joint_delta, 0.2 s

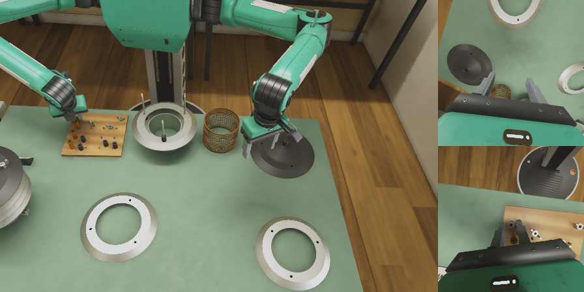R joints 98 40 -112 110 -74 88 -138, 461 -198 44, -35 -15 -92, -42 91 1, 25. L joints 112 54 -104 78 -79 97 -123, 653 437 242, 0 1 -100, 55 -84 -1, 70. Torso joints 556. Camera 1215 336 945, -62 -1 -79, -11 99 8

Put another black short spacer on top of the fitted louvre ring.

R488498496496488492499500
